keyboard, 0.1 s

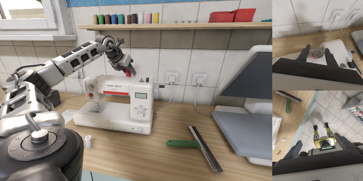R 178 5 69, 0 100 0, 56 0 -83, 110. L -35 176 639, 42 71 57, 81 0 -59, 50. Camera 468, 0 41 91, 100 0 0

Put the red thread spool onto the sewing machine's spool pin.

L> a3 r7 s5
